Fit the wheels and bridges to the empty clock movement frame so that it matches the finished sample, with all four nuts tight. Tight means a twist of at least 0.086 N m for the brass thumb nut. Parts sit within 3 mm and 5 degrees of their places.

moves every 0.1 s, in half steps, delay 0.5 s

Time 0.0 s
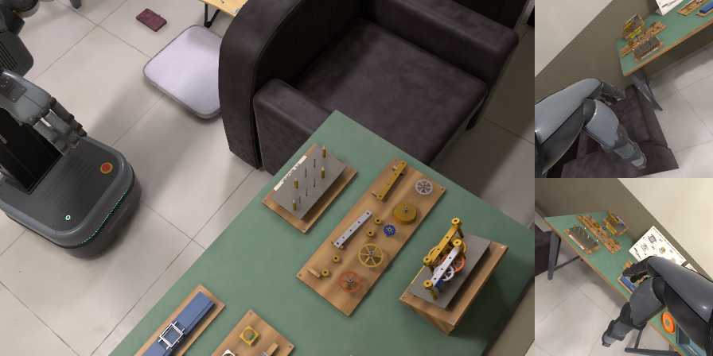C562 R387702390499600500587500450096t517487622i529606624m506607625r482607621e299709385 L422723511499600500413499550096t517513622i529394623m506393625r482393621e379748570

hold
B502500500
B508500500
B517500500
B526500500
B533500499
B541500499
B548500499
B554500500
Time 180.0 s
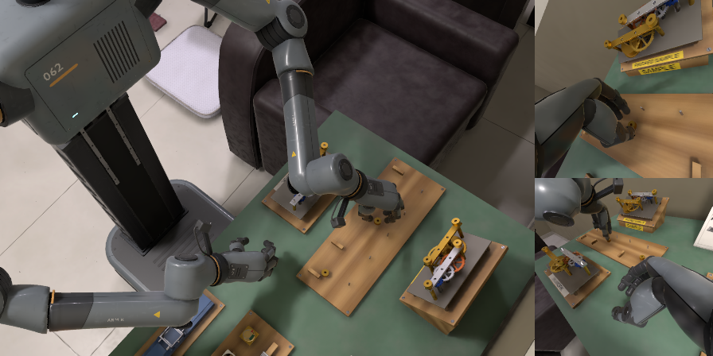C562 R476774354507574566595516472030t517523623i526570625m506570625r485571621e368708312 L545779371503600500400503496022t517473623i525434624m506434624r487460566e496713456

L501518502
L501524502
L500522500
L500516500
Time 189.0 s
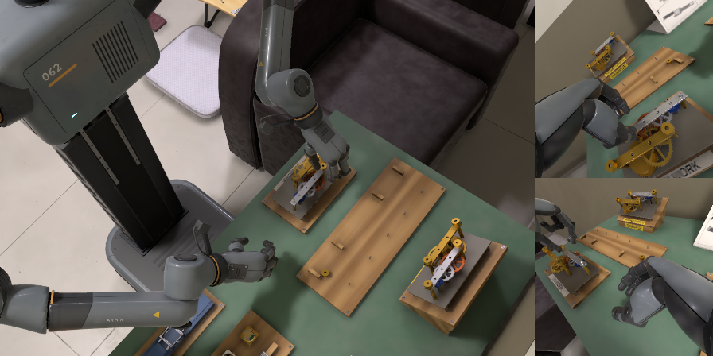C562 R476774354507574566595516472030t517523623i526570625m506570625r485571621e368708312 L517765397501600497427503568029t521477624i525432625m506431624r487460566e494686499

L477502469
L463500489t502500500
L465498511e494496510
L477500527
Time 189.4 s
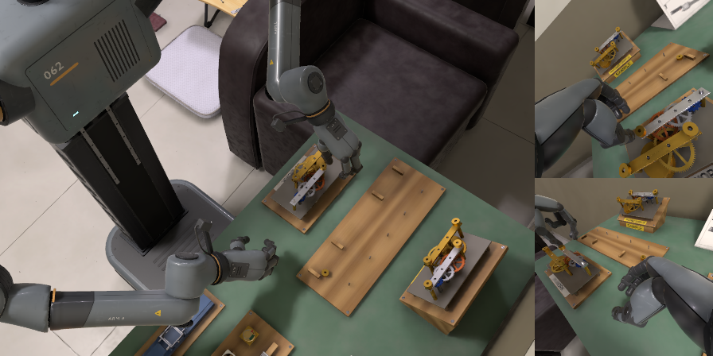C562 R477774354507574566595516472030t517523623i526570625m506570625r485571621e368708312 L524766397502600497426503568028t514476624i525432625m506431624r487460566e495685499

L493500532
L505500529t498505501
L518500527t496505501
R502500503 L528500521t495503500
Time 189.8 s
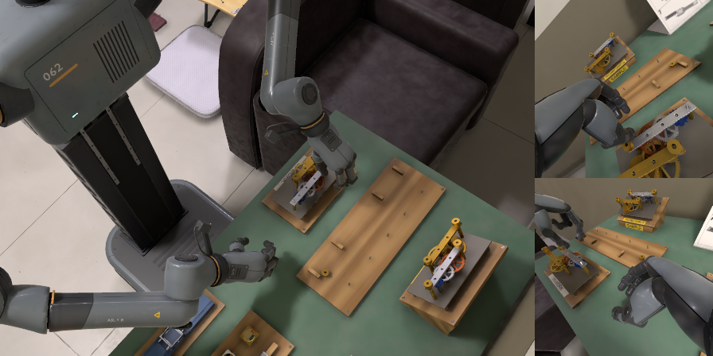C562 R476774354507574566595516472030t517523623i526570625m506570625r485571621e368708312 L519766392502600498427503568026t517474623i525432625m506431624r487460566e496690495

L536500507t495498499
R503500501 L537502488t497496499
R500500496 L521502469t499496499
R498500497 L501502458t501497500
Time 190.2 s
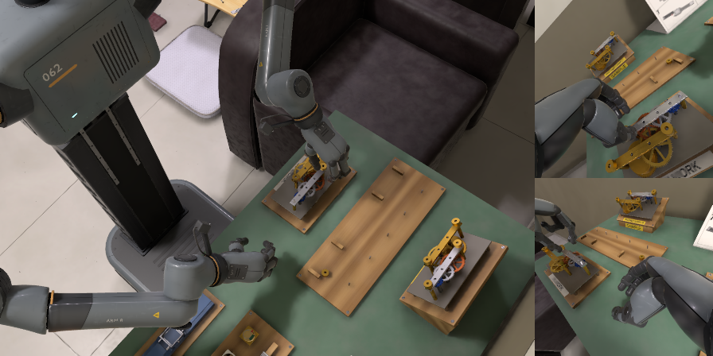C562 R476774354507574566595516472030t517523623i526570625m506570625r485571621e367708312 L517766397501600497427503568028t520476624i525432625m506431624r487460566e494686499

L479500468t502498500
L462500487
L465500511t501500500
L477500527
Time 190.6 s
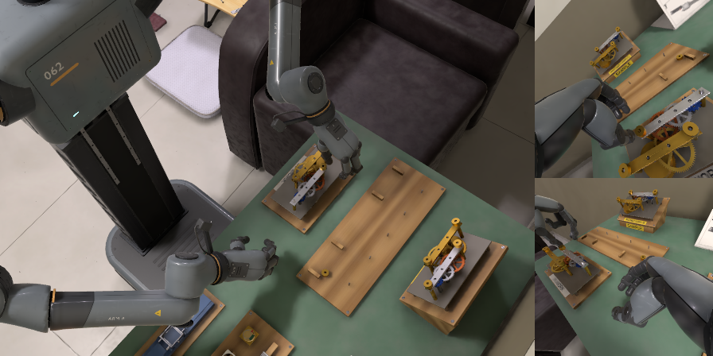C562 R477774354507574566595516472030t517523623i526570625m506570625r485571621e368708312 L524766397502600498426503568029t515477624i525432625m506431624r487460566e495685499

L493498532
L506498531t498505501
R501500502 L520498526e503470510
L528500521t495502500
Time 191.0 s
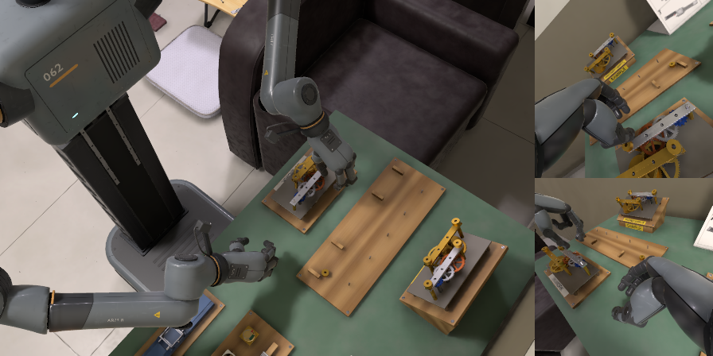C562 R476774354507574566595516472030t517523623i526570625m506570625r485571621e368708312 L519766392502600498427503568026t516474623i525432625m506431624r487460566e496690495

L536502507t495498499
L535502489t496495499
L523502468
L503502457t501498500
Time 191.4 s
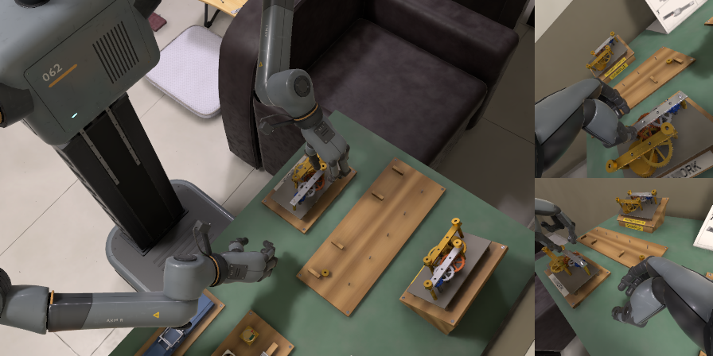C562 R476774354507574566595516472030t517523623i526570625m506570625r485571621e367708312 L517766397501600497427503568029t520477624i525432625m506431624r487460566e494687499

L479500468t502499500
L462500487
L463500512
L477500527t501500500
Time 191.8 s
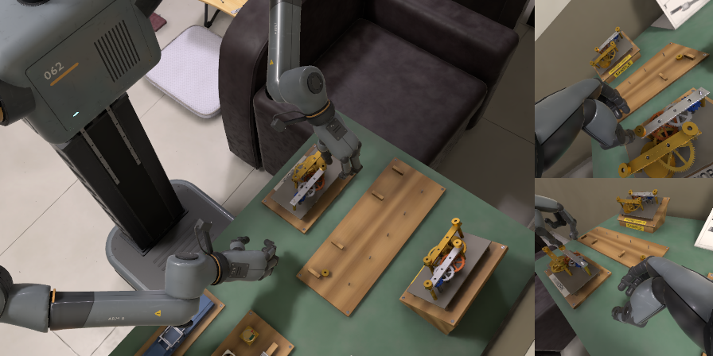C562 R477774354507574566595516472030t517523623i526570625m506570625r485571621e368708312 L524766397502600498426503568029t515477624i525432625m506431624r487460566e495684499

L493500532
L506500531t498504501
L520498526t496504501
L527500519t494503500
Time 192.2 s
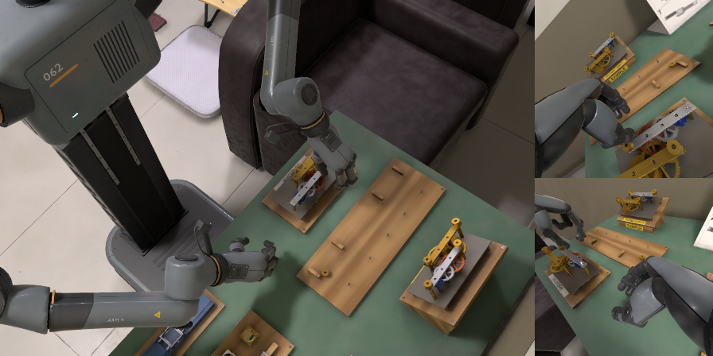C562 R476774354507574566595516472030t517523623i526570625m506570625r485571621e368708312 L519766392502600498427503568026t516474623i525432625m506431624r487460566e496690495

L536500507t495498499
L538500489t497496499
L523502468t499496499
L500502456t501498500e514526469
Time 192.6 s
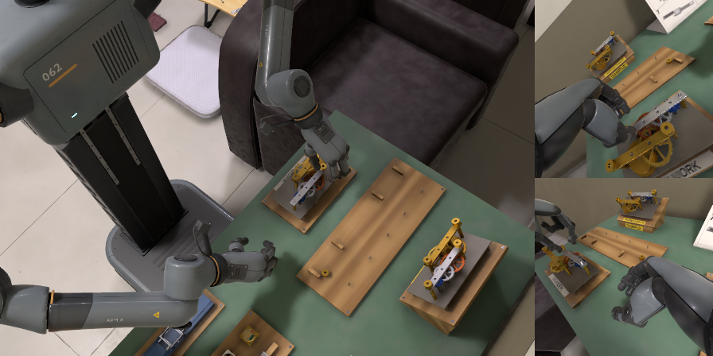C562 R476774354507574566595516472030t517523623i526570625m506570625r485571621e368708312 L517766397501600497427503568029t521477624i525432625m506431624r487460566e494687499

L477500469t502499500
L465500488
L465502511
L477500527t501500500
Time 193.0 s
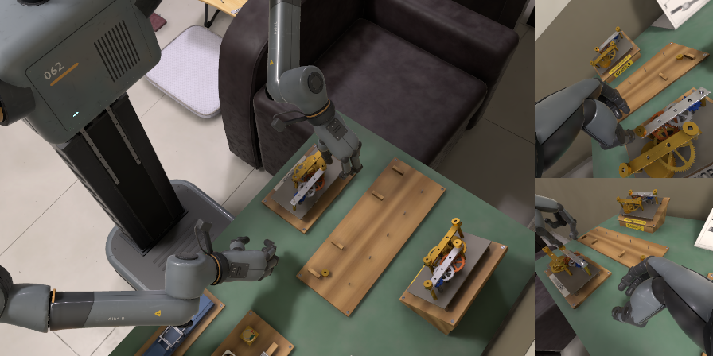C562 R477774354507574566595516472030t517523623i526570625m506570625r485571621e368708312 L524766397502600498426503568029t515477624i525432625m506431624r487460566e495685499

L493498532
L505498529t498504501
L517498525t496504501
L525498520
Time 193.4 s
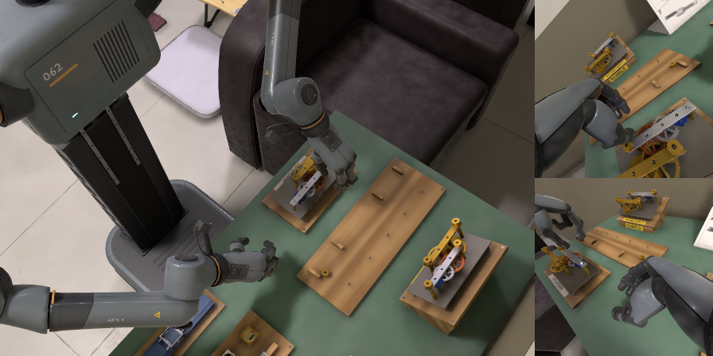C562 R476774354507574566595516472030t517523623i526570625m506570625r485571621e368708312 L519766391501600498427503568027t516475623i525432625m506431624r487460566e496689495

L521500513t495498499
Lt497496499
R499500498 L502500496t499496499
hold
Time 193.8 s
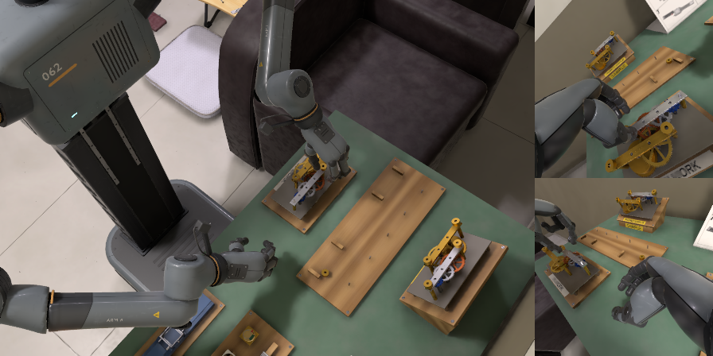C562 R476774354507574566595516472030t517523623i526570625m506570625r485571621e368708312 L517766397501600497427503568029t520477624i525432625m506431624r487460566e494686499

L501500497t501497500
L513500495t502496500
L527502487
L522502471t503496500
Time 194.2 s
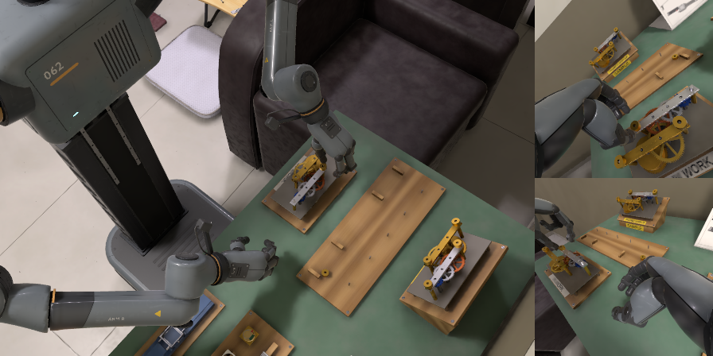C562 R477774354507574566595516472030t517523623i526570625m506570625r485571621e368708312 L520766399501600498426503568029t515477624i525432625m506431624r487460566e494684500

L505502460t502499500
L479502468t501501500
L462500487
L462500511
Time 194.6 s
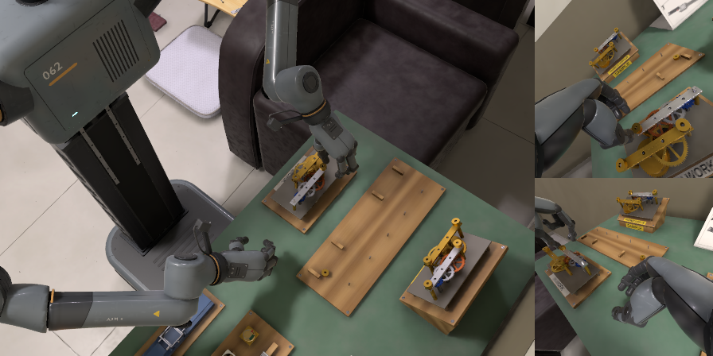C562 R476773354507574566595516472030t517523623i526570625m506570625r485571621e368708312 L522766398502600498427503568028t514476624i525432625m506431624r487460566e495684499

L477498527t500501500
R501500502 L493500532e496472521
L508500530t498504500
L519498524t496504500
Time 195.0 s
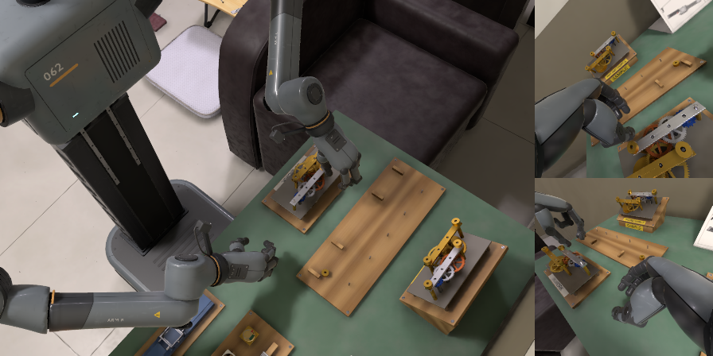C562 R476774354507574566595516472030t517523623i526570625m506570625r485571621e367708312 L521767391501600498427503568026t517474624i525432625m506431624r487460566e496689495

L527498519
L535500505t495497500
L536502491t497495500
L523502468t499495500
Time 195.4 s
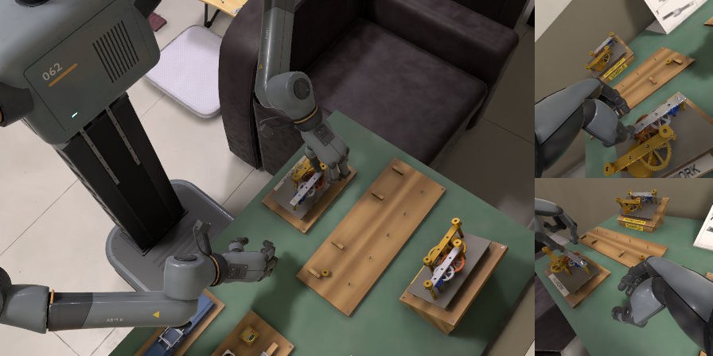C562 R476774354507574566595516472030t517523623i526570625m506570625r485571621e367708312 L516766396501600497427503568026t520474624i525432625m506431624r487460566e494687498

L503502457t501498500
L479500468t502499500
L462500487
L465500511
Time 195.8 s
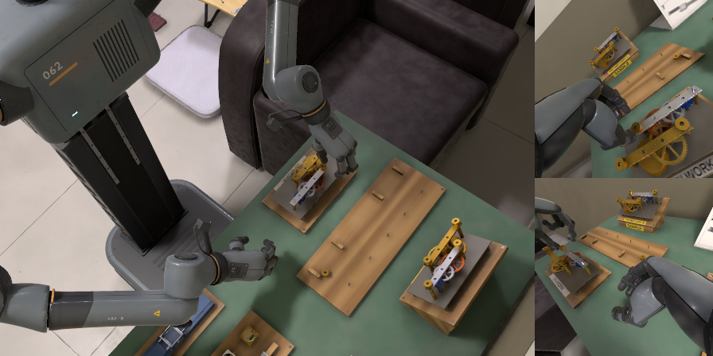C562 R476774354507574566595516472030t517523623i526570625m506570625r485571621e368708312 L522766399502600498426503568030t515478624i525432625m506431624r487460566e495684499

L476498526
L492498530t500502500
L506500531t498505500
L518500527t497505500
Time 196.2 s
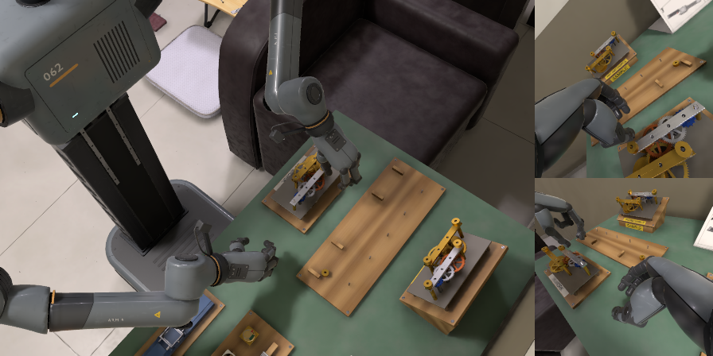C562 R476774354507574566595516472030t517523623i526570625m506570625r485571621e368708312 L521766391502600498427503568027t516475624i525432625m506431624r487460566e496689495

L527500519t495502500
L535500505t495498499
L538500489t496495499
R501500497 L523502468t499495499
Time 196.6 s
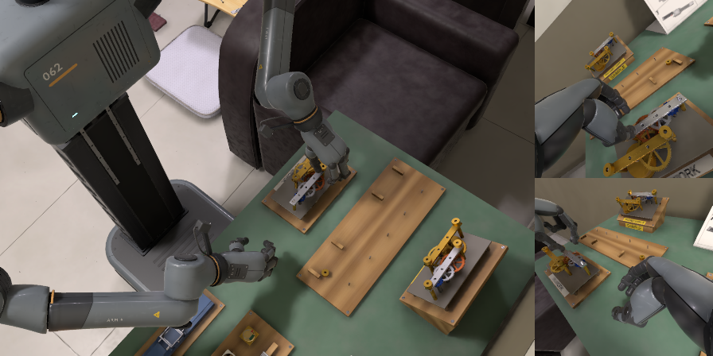C562 R476774354507574566595516472030t517523623i526570625m506570625r485571621e368708312 L516766395501600497427503568025t520473624i525432625m506431624r487460566e494688498

L503502457t501497500e515524470
L477500469t502499500
L463500489
L464500509
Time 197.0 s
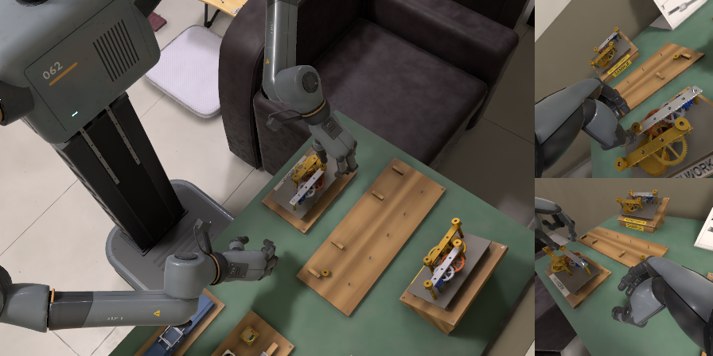C562 R476774354507574566595516472030t517523623i526570625m506570625r485571621e368708312 L522766398502600498426503568031t515479624i525432625m506431624r487460566e494684500

L476500526
L493498532t500502501
R501500502 L508500530
L520500526t497504501
